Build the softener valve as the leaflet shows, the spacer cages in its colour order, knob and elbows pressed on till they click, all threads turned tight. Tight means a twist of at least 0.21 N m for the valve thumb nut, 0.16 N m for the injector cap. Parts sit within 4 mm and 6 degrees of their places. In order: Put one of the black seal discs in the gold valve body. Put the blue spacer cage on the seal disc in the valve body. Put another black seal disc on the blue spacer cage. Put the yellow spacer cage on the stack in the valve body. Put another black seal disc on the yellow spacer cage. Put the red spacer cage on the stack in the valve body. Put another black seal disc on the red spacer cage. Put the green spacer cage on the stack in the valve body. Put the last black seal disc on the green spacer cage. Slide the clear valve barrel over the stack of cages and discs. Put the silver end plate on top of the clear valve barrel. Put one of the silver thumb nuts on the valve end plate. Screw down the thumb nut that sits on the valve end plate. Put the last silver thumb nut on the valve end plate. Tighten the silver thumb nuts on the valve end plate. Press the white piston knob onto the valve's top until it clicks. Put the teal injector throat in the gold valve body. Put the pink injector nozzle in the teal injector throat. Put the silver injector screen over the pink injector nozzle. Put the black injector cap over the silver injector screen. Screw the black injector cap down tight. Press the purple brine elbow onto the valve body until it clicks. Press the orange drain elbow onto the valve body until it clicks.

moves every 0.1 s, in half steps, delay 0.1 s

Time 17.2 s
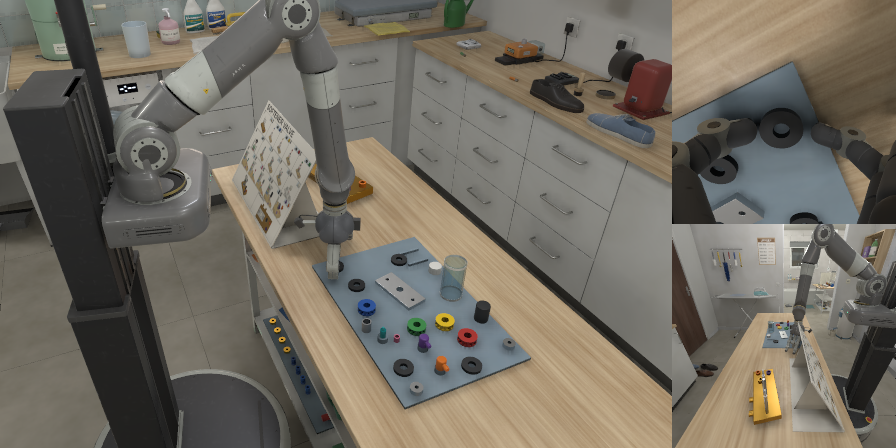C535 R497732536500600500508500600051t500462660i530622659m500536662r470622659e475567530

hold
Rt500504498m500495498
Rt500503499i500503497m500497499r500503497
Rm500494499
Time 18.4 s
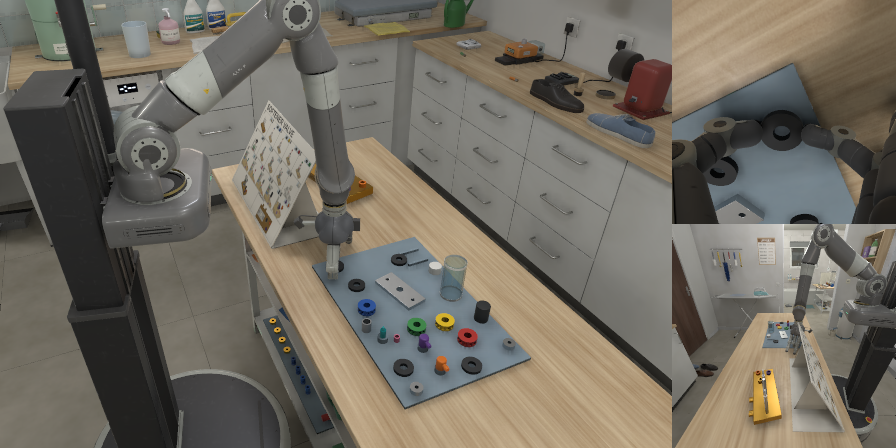C535 R497733536500600500508500600036t500468658i530611668m500527659r470611668e476567530

R502494501i500499501r500499501
R500490500
R498486499t500509496i500497502m500489496r500497502
R501478498
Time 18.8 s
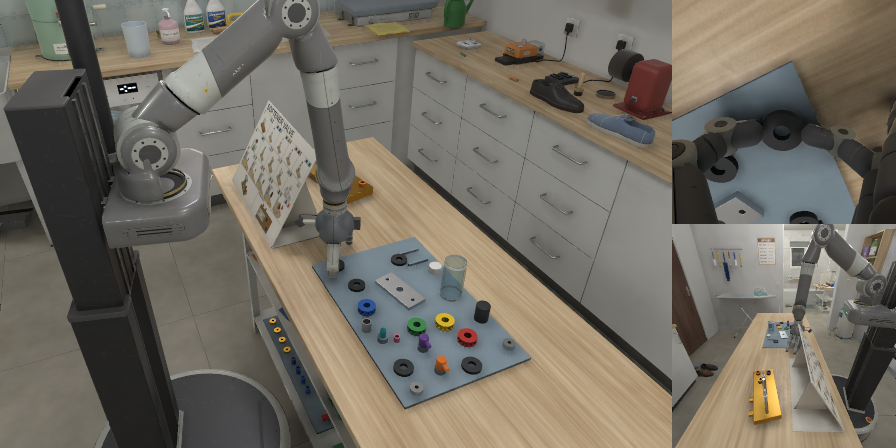C535 R497731536500600500508500600035t500468659i530610669m500527660r470610669e474566529

R503470499
R500474500
hold
R500498500
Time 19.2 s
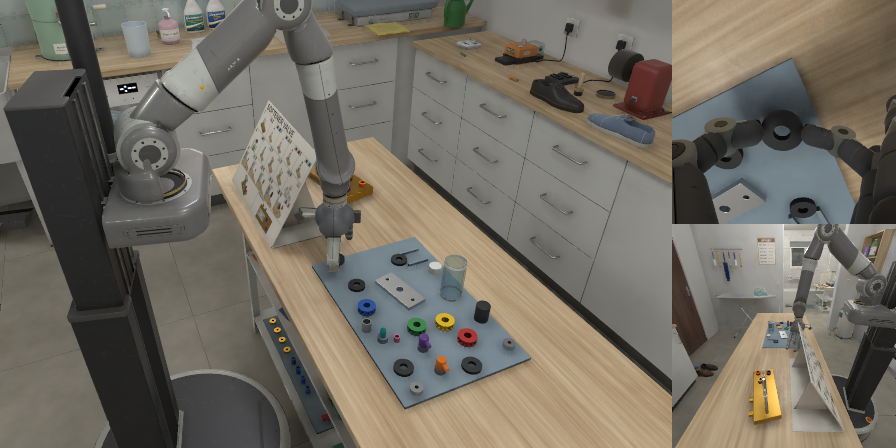C535 R497726536500600500508500600035t500468659i530607671m500527660r470607671e471562528

hold
hold
R499466502e476474501
R502430505500502500500e450448496
